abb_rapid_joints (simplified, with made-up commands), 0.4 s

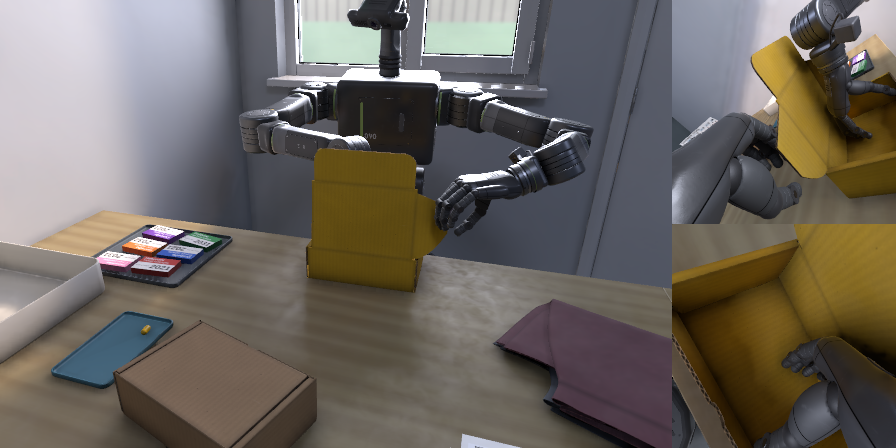R joints 93 12 -87 74 80 -83 37, 525 -1 839, -43 -19 -88, 80 37 -47, 86, tips 15 -5 124, 20 95 126, 4 97 125, -13 99 121, -27 97 106. L joints 89 47 -75 66 138 -61 -67, 620 201 958, 16 -44 -88, -28 84 -47, 25, tips 15 -27 124, 21 -67 125, 4 -67 125, -12 -68 121, -27 -70 109. Torso joints 210. Base. Camera 1480 177 1321, -89 -21 -40, -23 97 0
T_ROB_R: MoveAbsJ [92.6,12.5,-87.1,74.4,79.8,-83.1,37.5], v10, fine, tool0;
T_ROB_R: g_MoveTo 86.3;
T_ROB_R: Set_thumb [15.1,-5.3,124.4];
T_ROB_R: Set_index [20.5,94.8,126.2];
T_ROB_R: Set_middle [4.4,97.2,125.1];
T_ROB_R: Set_ring [-12.7,99.3,121.2];
T_ROB_R: Set_little [-27.4,96.9,106.1];
T_ROB_L: MoveAbsJ [88.6,47.2,-74.6,66.0,137.7,-60.6,-67.3], v10, fine, tool0;
T_ROB_L: g_MoveTo 25.4;
T_ROB_L: Set_thumb [15.2,-26.7,124.3];
T_ROB_L: Set_index [21.1,-67.1,125.5];
T_ROB_L: Set_middle [4.3,-67.2,125.4];
T_ROB_L: Set_ring [-12.1,-68.0,121.2];
T_ROB_L: Set_little [-27.4,-69.8,109.3];
Set_torso [209.9];
Set_base [0.0,0.0,0.0];

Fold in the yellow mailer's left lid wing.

T_ROB_R: MoveAbsJ [92.0,11.8,-87.6,72.9,80.4,-83.7,36.6], v20, fine, tool0;
T_ROB_R: g_MoveTo 95.9;
T_ROB_R: Set_thumb [15.1,-5.2,124.4];
T_ROB_R: Set_index [22.5,111.2,121.3];
T_ROB_R: Set_middle [3.9,104.5,125.2];
T_ROB_R: Set_ring [-12.7,98.8,121.1];
T_ROB_R: Set_little [-27.8,99.5,105.5];
T_ROB_L: MoveAbsJ [87.0,57.3,-76.7,90.7,131.1,-45.1,-53.6], v300, fine, tool0;
T_ROB_L: Set_thumb [15.2,-26.9,124.2];
T_ROB_L: Set_index [21.1,-67.3,125.5];
T_ROB_L: Set_middle [4.3,-67.0,125.2];
T_ROB_L: Set_ring [-12.1,-67.9,121.1];
T_ROB_L: Set_little [-27.5,-69.6,109.3];
Set_base [0.1,-0.1,0.0];
